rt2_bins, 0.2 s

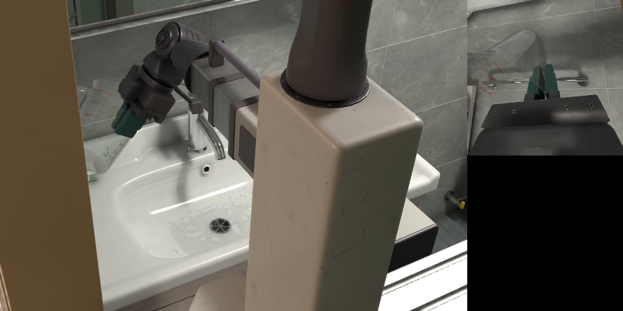R 577 117 387, 7 57 -82, -100 0 -9, 6. Camera -415 465 1142, 68 -40 -62, -48 -88 3

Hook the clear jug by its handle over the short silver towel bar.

0 128 138 121 111 129 127 255
